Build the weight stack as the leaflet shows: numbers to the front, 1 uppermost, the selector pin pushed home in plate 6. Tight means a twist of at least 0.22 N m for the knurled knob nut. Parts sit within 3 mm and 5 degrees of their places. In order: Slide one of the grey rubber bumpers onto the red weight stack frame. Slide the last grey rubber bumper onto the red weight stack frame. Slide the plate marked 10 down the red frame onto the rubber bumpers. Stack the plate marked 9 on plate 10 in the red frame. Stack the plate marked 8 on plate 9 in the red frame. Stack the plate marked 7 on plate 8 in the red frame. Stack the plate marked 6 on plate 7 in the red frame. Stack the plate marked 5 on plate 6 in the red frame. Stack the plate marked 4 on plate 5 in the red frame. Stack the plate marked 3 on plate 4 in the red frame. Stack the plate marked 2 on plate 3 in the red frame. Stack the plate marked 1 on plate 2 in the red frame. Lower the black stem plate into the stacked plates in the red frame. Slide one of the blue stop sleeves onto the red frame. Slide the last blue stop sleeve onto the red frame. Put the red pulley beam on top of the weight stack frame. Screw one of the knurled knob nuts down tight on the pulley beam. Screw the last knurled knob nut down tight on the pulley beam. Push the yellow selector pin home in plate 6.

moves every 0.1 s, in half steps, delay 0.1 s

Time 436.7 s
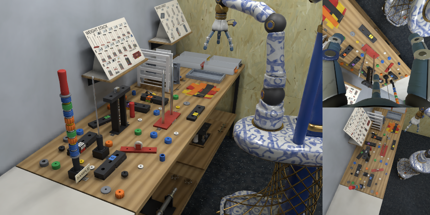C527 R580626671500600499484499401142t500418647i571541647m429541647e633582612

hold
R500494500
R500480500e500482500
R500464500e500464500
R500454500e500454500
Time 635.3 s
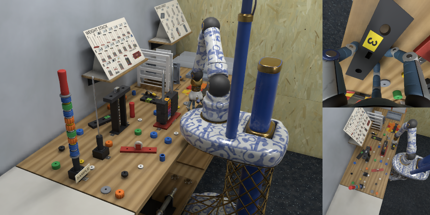C527 R554736682500600500410499544052t500451647i519516644m476516644e566595658

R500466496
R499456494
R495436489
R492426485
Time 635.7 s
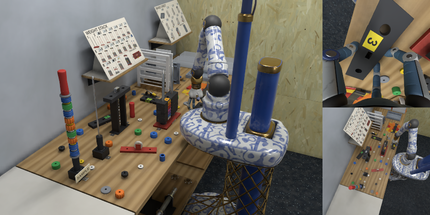C527 R554731681500600500410499544052t500451647i519516644m476516644e567592654

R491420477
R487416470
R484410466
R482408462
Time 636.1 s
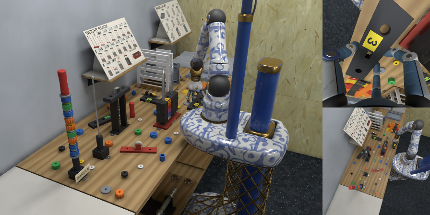C527 R552715677500600501410499544052t500451647i519516644m476515644e570581640

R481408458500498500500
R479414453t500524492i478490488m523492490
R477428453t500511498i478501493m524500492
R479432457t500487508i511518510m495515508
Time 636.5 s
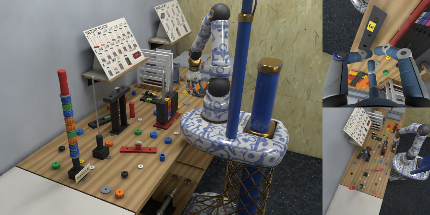C527 R548696669500600502410499543014t500484638i511495637m483499639e569572619

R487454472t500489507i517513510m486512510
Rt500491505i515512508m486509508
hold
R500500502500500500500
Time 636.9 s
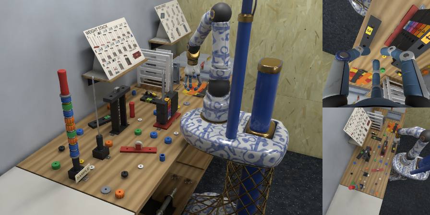C527 R545687663500600502410499543030t500476645i520510646m480511646e568569606

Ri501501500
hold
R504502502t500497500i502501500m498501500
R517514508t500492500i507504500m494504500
